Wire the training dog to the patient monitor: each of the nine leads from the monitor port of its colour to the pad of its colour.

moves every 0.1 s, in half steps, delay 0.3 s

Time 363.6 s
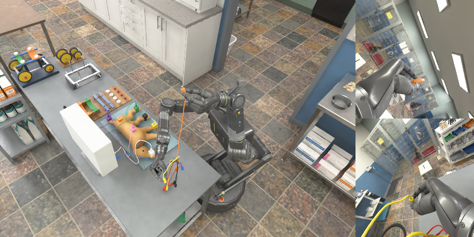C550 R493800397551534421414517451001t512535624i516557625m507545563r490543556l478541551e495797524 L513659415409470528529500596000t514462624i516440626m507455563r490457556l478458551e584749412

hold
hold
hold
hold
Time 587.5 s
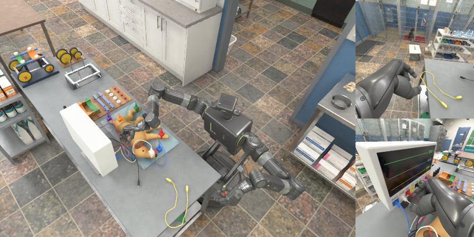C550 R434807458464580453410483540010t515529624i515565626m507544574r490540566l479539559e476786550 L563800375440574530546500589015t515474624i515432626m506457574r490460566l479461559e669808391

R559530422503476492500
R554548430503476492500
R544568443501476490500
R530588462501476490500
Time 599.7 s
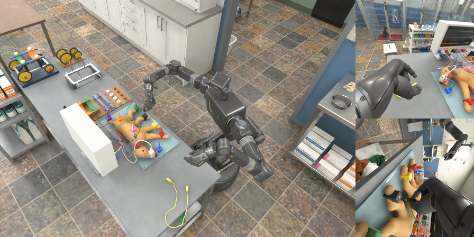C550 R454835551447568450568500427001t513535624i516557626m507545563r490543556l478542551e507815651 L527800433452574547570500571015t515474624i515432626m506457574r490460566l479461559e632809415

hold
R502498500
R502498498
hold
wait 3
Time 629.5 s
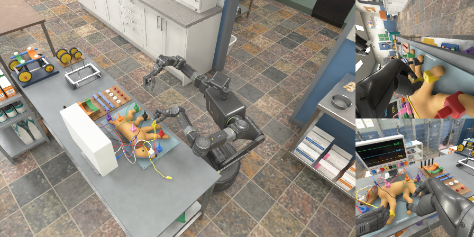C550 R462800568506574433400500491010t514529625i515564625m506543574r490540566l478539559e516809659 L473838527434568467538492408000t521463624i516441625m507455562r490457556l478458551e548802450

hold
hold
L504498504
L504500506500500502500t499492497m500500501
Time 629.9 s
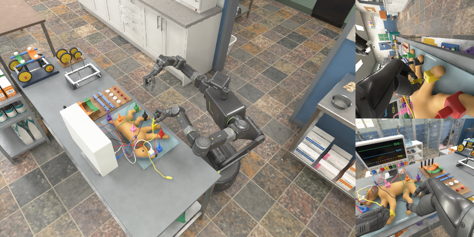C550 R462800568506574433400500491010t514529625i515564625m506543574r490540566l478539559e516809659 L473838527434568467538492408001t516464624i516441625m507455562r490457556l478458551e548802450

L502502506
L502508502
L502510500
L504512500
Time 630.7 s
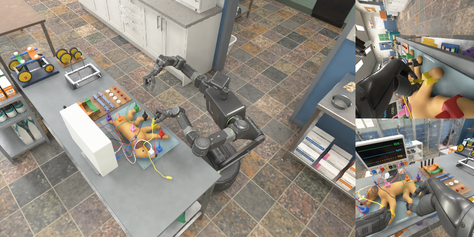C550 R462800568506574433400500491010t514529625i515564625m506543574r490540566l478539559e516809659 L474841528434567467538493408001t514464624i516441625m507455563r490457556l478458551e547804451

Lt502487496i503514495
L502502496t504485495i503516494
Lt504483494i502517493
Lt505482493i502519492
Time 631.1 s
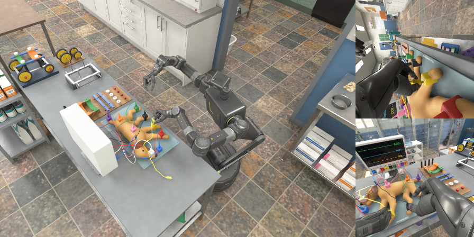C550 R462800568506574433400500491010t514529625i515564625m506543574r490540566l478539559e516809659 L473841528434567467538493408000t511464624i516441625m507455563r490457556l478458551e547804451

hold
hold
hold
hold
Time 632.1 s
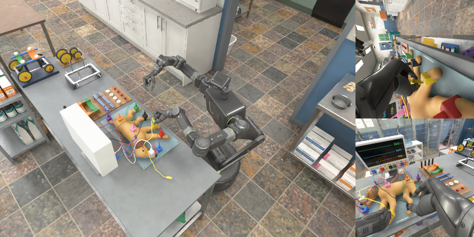C550 R462800568506574433400500491010t514529625i515564625m506543574r490540566l478539559e516809659 L473842528434567467538493408000t510463623i516442625m507455563r490457556l478458551e547804451

hold
hold
hold
hold
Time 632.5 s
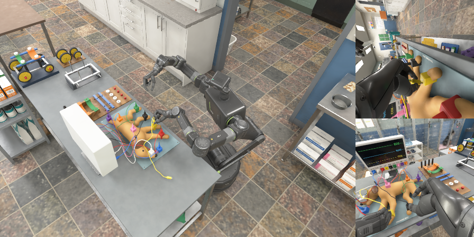C550 R462800568506574433400500491010t514529625i515564625m506543574r490540566l478539559e516809659 L473842528434567467538493408000t509463623i516442625m507455563r490457556l478458551e547804451

hold
L502506500t509476490i504524489
L502510498t510474489i505525488
L502512498t508474489i504526488
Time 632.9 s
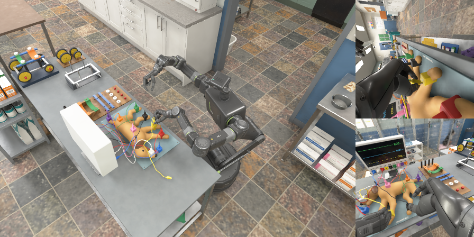C550 R462800568506574433400500491010t514529625i515564625m506543574r490540566l478539559e516809659 L473842528434567467538493408000t510463623i516442625m507455563r490457556l478458551e547804451

L502514494
L502514494
L502512494
L504508494
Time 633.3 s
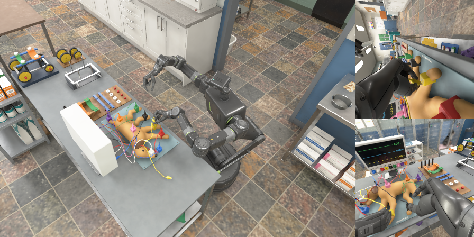C550 R462800568506574433400500491010t514529625i515564625m506543574r490540566l478539559e516809659 L473843528433567467538493408000t506461622i517442625m507455563r490457556l478458551e547805451

L504508494
L502504498
L500504500
hold
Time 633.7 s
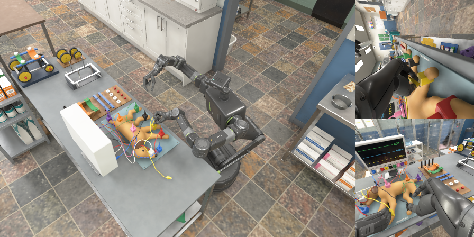C550 R462800568506574433400500491010t514529625i515564625m506543574r490540566l478539559e516809659 L473845527433567467538493408000t501460621i518445624m507455563r490457556l478458551e548806450

L502504502
L504504502t516476491i503523488
L506504500
hold
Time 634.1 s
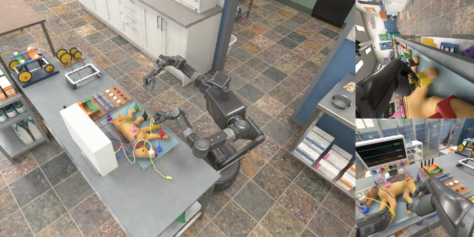C550 R462800568506574433400500491010t514529625i515564625m506543574r490540566l478539559e516809659 L473845527433567467538493408000t501460621i518446624m507455563r490457556l478458551e548806450

L502502500
hold
hold
hold
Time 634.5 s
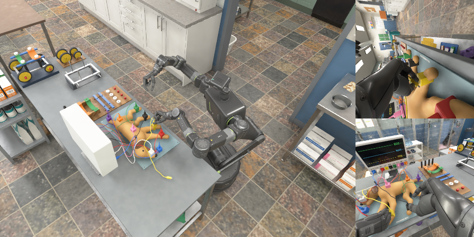C550 R462800568506574433400500491010t514529625i515564625m506543574r490540566l478539559e516809659 L473845527433567467538493408000t499458620i518450623m507455563r490457556l478458551e548806450

L502494498t519479493i502517492
L502486500500500500500t519480494i502515493
L502478500t519481495i502513494
L502474500t519487498i501506497m500500499
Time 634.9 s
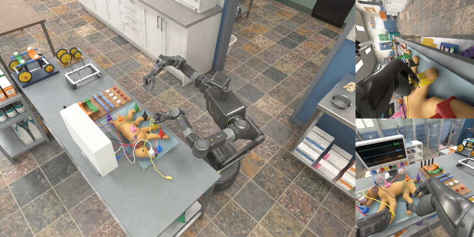C550 R462800568506574433400500491010t514529625i515564625m506543574r490540566l478539559e516809659 L473845527434567467538493408000t498458620i519451622m507455563r490457556l478458551e547806450

L502478500t519492501i500500501l500500499
L502484500t519492501
L502490500i500502499
Ll501500500
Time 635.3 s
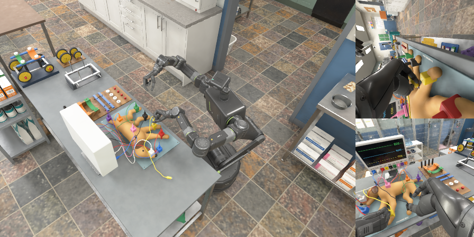C550 R462800568506574433400500491010t514529625i515564625m506543574r490540566l478539559e516809659 L473841528434567467538493408000t497459621i518453622m507455562r490457556l478458551e548804451

hold
hold
hold
Lt502493498i500508498
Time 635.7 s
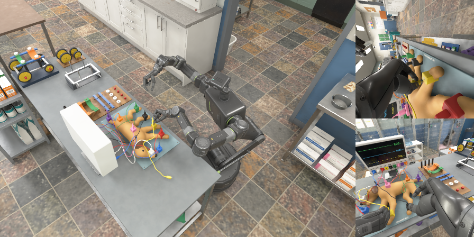C550 R462800568506574433400500491010t514529625i515564625m506543574r490540566l478539559e516809659 L473840528434567467538493408000t512460624i517445626m507455562r490457555l478458550e548803451

Lt501498499i500503499
Lt500501500i500499500
Lt500502500
Lt500502500i500498500
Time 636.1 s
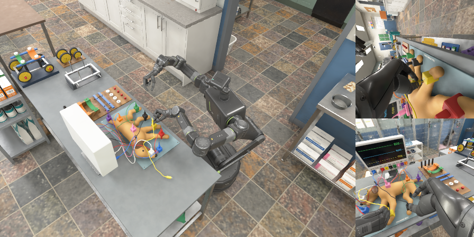C550 R462800568506574433400500491010t514529625i515564625m506543574r490540566l478539559e516809659 L473840528434567467538493408000t512460624i516444626m507455562r490457555l478458550e548803451

Lt501506500i500495500m500501503r500502502l500501502
Lt502509500i499492500m500501507r500501504l500502505
Lm500501505r500502507l500501504
Li499497500m500502505l501501505
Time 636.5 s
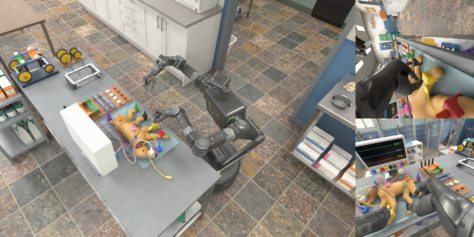C550 R462800568506574433400500491010t514529625i515564625m506543574r490540566l478539559e516809659 L473840528434567467538493408000t512462624i517443626m507455562r490457556l478458550e548803451

Li499499500m500502504r500500504l501501504
L504490498t501500501r500500502l501501504
L504450498504496498500m500500502r500500502l500500502
L504406494510494495500t501500500e508450503
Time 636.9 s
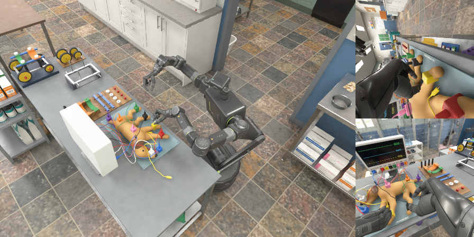C550 R462800568506574433400500491010t514529625i515564625m506543574r490540566l478539559e516809659 L473840528434567467538493408009t514470624i516436626m507457569r490459562l478460556e548803451

L505382486519488489500m499499501r500501501e516438499
L512384471527482484500m499499501r500501501
L523404448531480482500m500499501
L533428424531480480500m500499501
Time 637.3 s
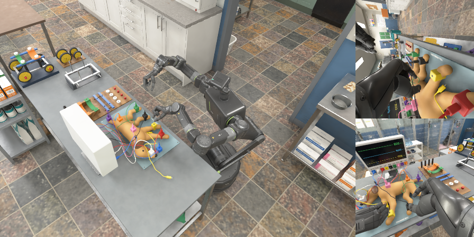C550 R462800568506574433400500491010t514529625i515564625m506543574r490540566l478539559e516809659 L473828527436570468541496409009t515470625i515435626m507458572r490459565l478461559e548799451

L542460403531480480500m500499501
L545488395531480480500m500499501
L547512393531480480500e569534425
L547520393531480480500e576536429
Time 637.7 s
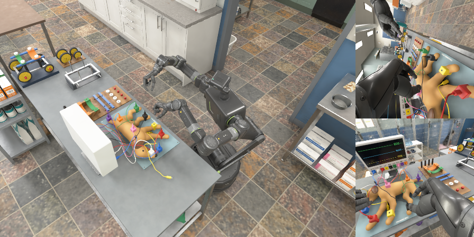C550 R462800568506574433400500491010t514529625i515564625m506543574r490540566l478539559e516808660 L478811516450583477553508416009t515471624i515435626m506457573r490460566l479461559e555792445

L547524397529480482500e576540437
L547528395531480480500e580544443
L545528395531480480500
L545528393531480480500
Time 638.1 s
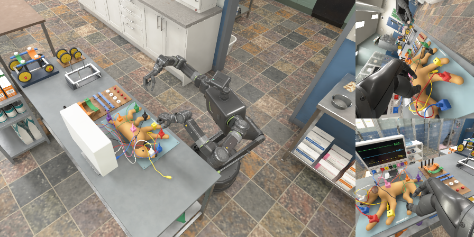C550 R462800568506574433400500491010t514529625i515564625m506543574r490540566l478539559e516809660 L488814495464593490566517427010t515471624i515435626m506456574r490460566l479461559e569798430

L547528393531480480500
L547528393531480480500
L547530395529480480500
L547530395529480480500e577520483
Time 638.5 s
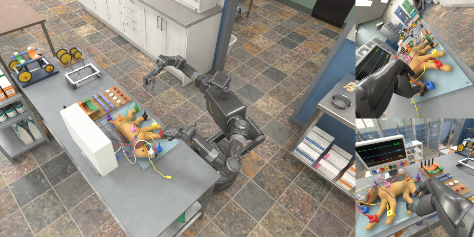C550 R462800568506574433400500491010t514529625i515564625m506543574r490540566l478539559e516808660 L498820475477597506578522441010t515471624i515435626m506456574r490460566l479461559e586807419

L547530393531480480500
L547528393531478480500
L547530395531480480500
L547530395529480480500
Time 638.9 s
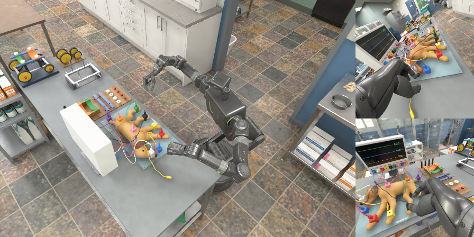C550 R462800568506574433400500491010t514529625i515564625m506543574r490540566l478539559e516809660 L507826454488596525588522458010t515471624i515435626m506456574r490460566l479461559e602813414

L547530395529480482500
L547530395529480482500
L547532397531480480500e520504501
L548536399531480480500
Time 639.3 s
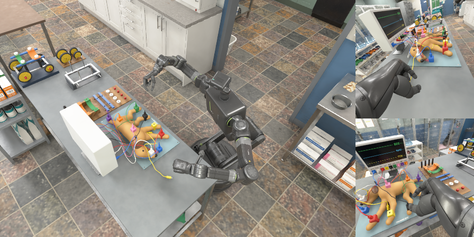C550 R462800568506574433400500491010t514529625i515564625m506543574r490540566l478539559e516809660 L517833433496590544595517475010t515471624i515435626m506456574r490460566l479461559e614817413

L546542403529480480500
L546550409527482482500
L534552440519488487500
L522548469510494493500
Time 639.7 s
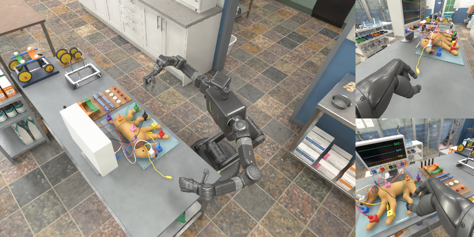C550 R462800568506574433400500491010t514529625i515564625m506543574r490540566l478539559e516809660 L526839413499579562599508492010t515471624i515435626m506456574r490460566l479461559e618818413

L508534495
L502520504
L500506506
hold
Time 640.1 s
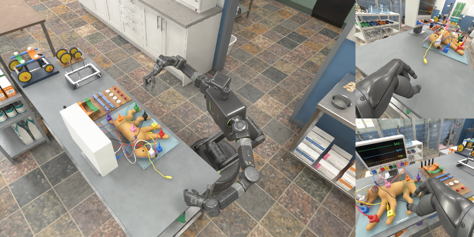C550 R462800568506574434400500491010t514529625i515564625m506543574r490540566l478539559e516809660 L532849402500571571600500500010t515471624i515435626m506456574r490460566l479461559e617821414

L502498502
hold
hold
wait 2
L498496504
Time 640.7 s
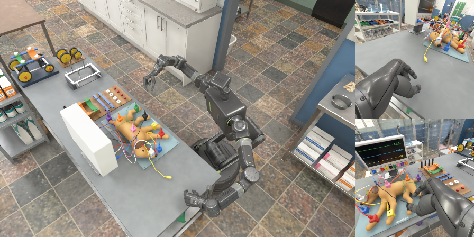C550 R462800568506574433400500491010t514529625i515564625m506543574r490540566l478539559e516809660 L532851403500571571600500499010t515471624i515435626m506456574r490460566l479461559e618822414

hold
hold
L502498502
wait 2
L502486496
L501478492
L500488496
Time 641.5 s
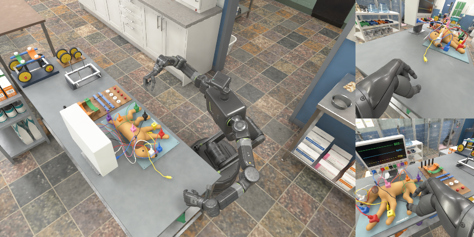C550 R462800568506574433400500491010t514529625i515564625m506543574r490540566l478539559e516809660 L532851403500571571600500499010t515471624i515435626m506456574r490460566l479461559e618822414

L500506506
L503512508
L502508506
hold
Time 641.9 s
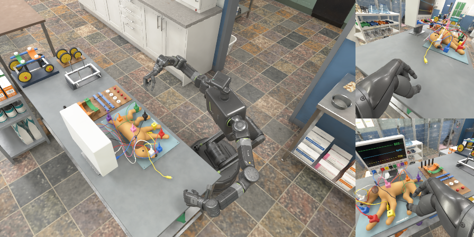C550 R462800568506574433400500491010t514529625i515564625m506543574r490540566l478539559e516809660 L532849402500571571600500499010t515471624i515435626m506456574r490460566l479461559e617822414

hold
hold
L502488496
L501480492502498498500
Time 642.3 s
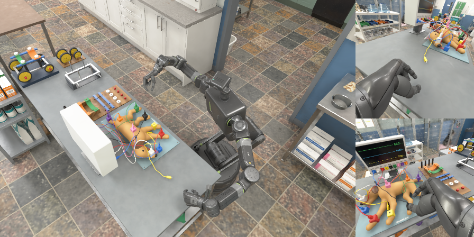C550 R462800568506574433400500491010t514529625i515564625m506543574r490540566l478539559e516809660 L532851403500571571600500499010t515471624i515435626m506456574r490460566l479461559e618822414

L500488498
L500504506500500500500
L503512508
L502508506
hold
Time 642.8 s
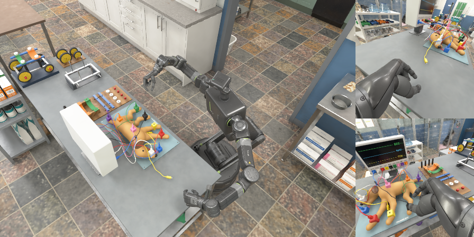C550 R462800568506574433400500491010t514529625i515564625m506543574r490540566l478539559e516809660 L532849402500570571600500500010t515471624i515435626m506456574r490460566l479461559e617822414

hold
hold
R507534488504488502500t501499500i500501500 L502456502500494500500e508480497
R514568475508478503500 L502414502498488500500e518466497
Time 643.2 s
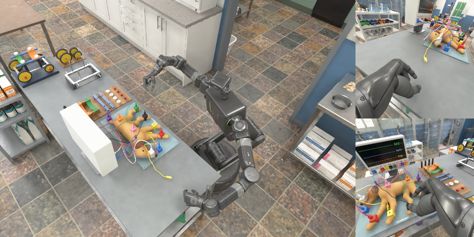C550 R462800568506574433400500491010t514529625i515564625m506543574r490540566l478539559e516809660 L532851403500571571600500500010t515471624i515435626m506456574r490460566l479461559e617823414

R520590469510470505500i500501500 L504388502498478500500
R518582471510472505500 L504396506498468498500
R513554481506482504500 L505396508498462498500
L503396514496460500500
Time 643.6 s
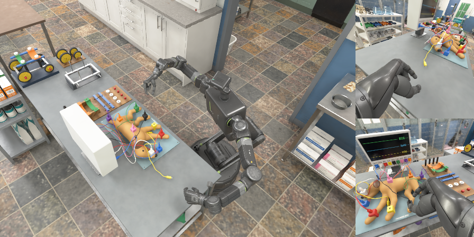C550 R464809564511577437402499481011t515528625i515565625m506544574r490540566l478539559e517810660 L532841403496571570600500505010t515471624i515435626m506456574r490460566l479461559e619819414

R502500502500498500500 L500398526498462500500
L499404540498462500500
L494414559498462500500
L491428573498462500500
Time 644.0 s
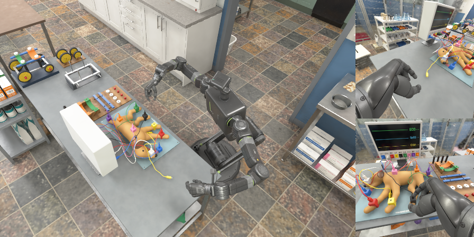C550 R466818561516580442404498470012t515528625i515565625m506544574r490540566l478539559e517812661 L532821405480573566595499530010t515471624i515435626m506456574r490460566l479461559e628814414

L487444585498462500500
L488460589498462500500
L491474577498470500500
L494484559500478500500
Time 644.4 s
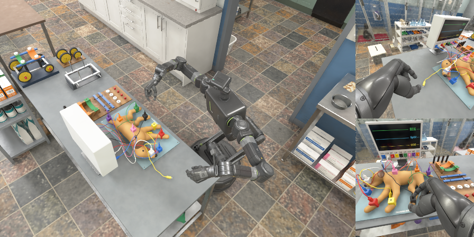C550 R466818561517580442405498470012t515528625i515565625m506544574r490540566l478539559e517812660 L530805417464574557584500554010t515471624i515435626m506456574r490460566l479461559e634811415

L496492536502486500500
L497496522502492500500
L499498510
hold
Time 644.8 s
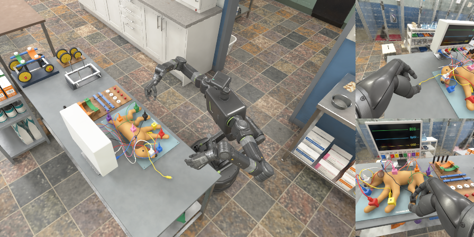C550 R466818561517580442405498470012t515528625i515565625m506544574r490540566l478539559e517812660 L527800430453575548572500569010t515471624i515435626m506456574r490460566l479461559e633809415

L502498502500500500500
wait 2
B501502504
B505506517
B510512535
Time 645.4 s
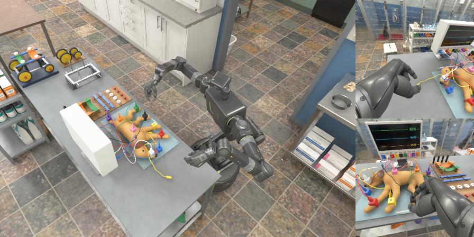C550 R466818561517580442405498470012t515528625i515565625m506544574r490540566l478539559e517812660 L527800432452574547570500571010t515471624i515435626m506456574r490460566l479461559e632809415

B515518551
B517522560
B518523564
R502498500 B517522561
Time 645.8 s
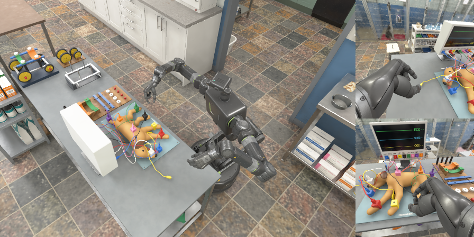C550 R465818552520579442406498465012t515528625i515565625m506544574r490540566l478539559e511812653 L532799426450575544567500575010t515471624i515435626m506456574r490460566l479461559e638809413

B514518552
B510513538
B505507520
B504503511
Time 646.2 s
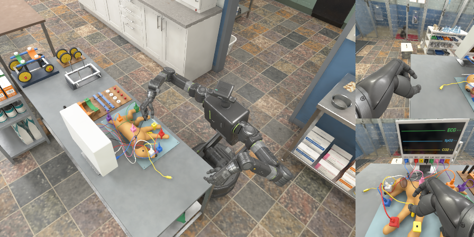C550 R465818517529580447413499451012t515528625i515565625m506544574r490540566l478539559e492812621 L551800403444574536554500584010t515471624i515435626m506456574r490460566l479461559e661809409

L498496506 B507504518
B514509536
B520514553
B524516562
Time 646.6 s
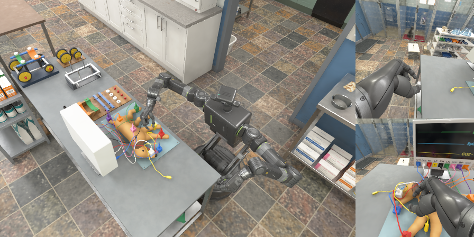C550 R468818497534580450418498442012t515528625i515565625m506544574r490540566l478539559e486812608 L566800393440574530545500589010t515471624i515435626m506456574r490460566l479461559e671809409

B525517563
B524516561
B519513550
B513509535
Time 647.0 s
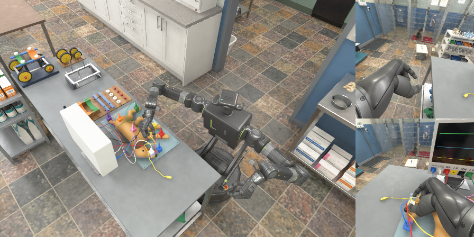C550 R471818475540579454426498433012t515528625i515565625m506544574r490540566l478539559e475812581 L580800382437574523534500594010t515471624i515435626m506456574r490460566l479461559e686809411

B506504517
hold
hold
hold
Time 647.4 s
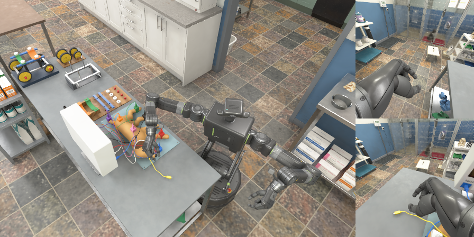C550 R482818440547580462439499421012t515528625i515565625m506544574r490540566l478539559e467812551 L605800367434574512518500598010t515471624i515435626m506456574r490460566l479461559e702809414

hold
hold
hold
hold
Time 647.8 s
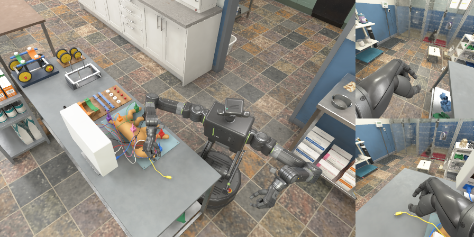C550 R482818440547580462439498421012t515528625i515565625m506544574r490540566l478539559e467812550 L606800369434574511517500599010t515471624i515435626m506456574r490460566l479461559e702809415

hold
R514534495502488504500
R527570488505476508500
R537594486509470509500
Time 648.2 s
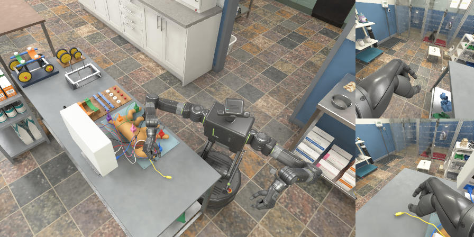C550 R482818439547580462439498421012t515528625i515565625m506544574r490540566l478539559e467812550 L606800368434574511517500599010t515471624i515435626m506456574r490460566l479461559e702809415

R535592486507470510500
R535588488507472510500
R531582490505476510500
R526562494502486506500
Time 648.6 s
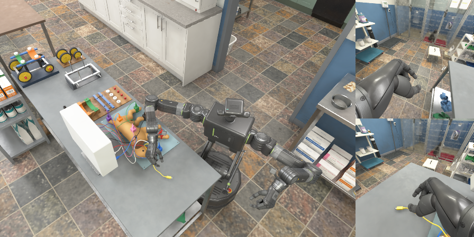C550 R487832437548583473452499412012t515528625i515565625m506544574r490540566l478539559e467814548 L606800368434574511517500599010t515471624i515435626m506456574r490460566l479461559e702809415

R516542499
R508524501
R504514502500500500500
R502506502
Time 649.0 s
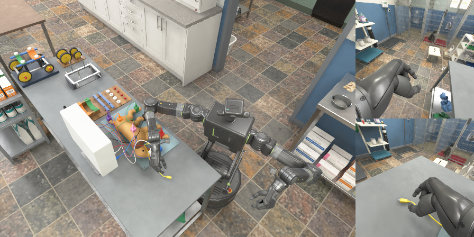C550 R492847435547586482465500407012t515528625i515565625m506544574r490540566l478539559e466818544 L606800368434574511517500599010t515471624i515435626m506456574r490460566l479461559e702809415

hold
hold
hold
R521514483500502498500
